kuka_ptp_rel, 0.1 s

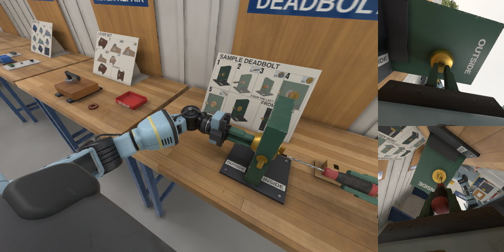R joints 57 30 -13 78 -59 83 63, 549 -190 138, 4 100 -1, -73 2 -69, 29. L joints 72 33 -49 79 -40 59 7, 557 63 141, -2 -100 0, 0 0 100, 15. Torso joints 432. Base. Camera 172 45 490, 65 39 -65, 52 -86 0

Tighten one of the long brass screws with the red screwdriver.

R: PTP_REL {A1 -0.41, A2 -1.90, A3 2.68, A4 -0.12, A5 -2.45, A6 1.98, A7 -11.87}
R: GRIP(0.0)
L: PTP_REL {A1 -0.07, A2 -0.04, A3 -0.01, A4 -0.12, A5 0.02, A6 0.06, A7 -0.09}
L: GRIP(15.5)
